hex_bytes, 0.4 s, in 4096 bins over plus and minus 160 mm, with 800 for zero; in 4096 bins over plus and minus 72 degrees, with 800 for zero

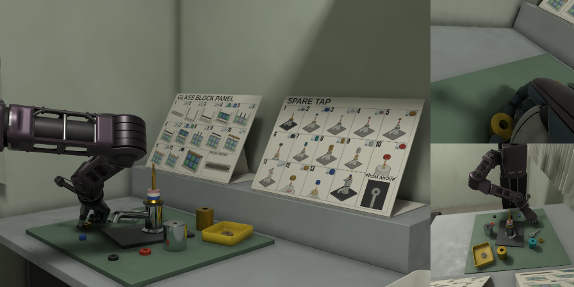R -352 388 1337, -32 94 11, 32 0 95, 14, tips 14 20 90, 14 57 91, 5 37 60, -8 34 53, -18 33 48. Camera 1202, 0 11 99, 100 -1 0

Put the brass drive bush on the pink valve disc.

81D814475800800800E0C8037E880580880D8088008017DB8017FF7EF8018007EE
